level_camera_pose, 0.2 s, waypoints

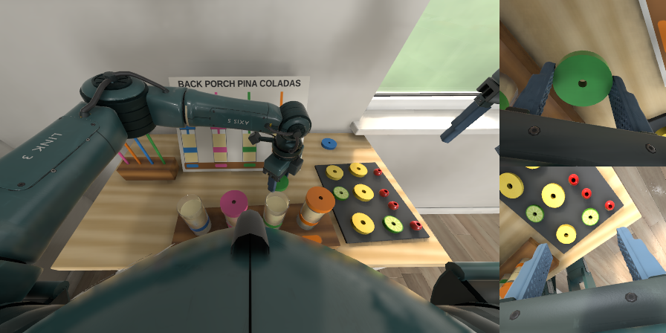R 413 202 230, 0 100 0, 90 0 -43, 72. L 86 406 286, 0 100 0, 66 0 75, 58. Base. Head 0 50. Camera 472, 0 77 64, 100 0 0
R603550307500600500590500457072 L521602322500600500566500575058 B500500500 E500500

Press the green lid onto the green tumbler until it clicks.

L522589318499600499576501565048
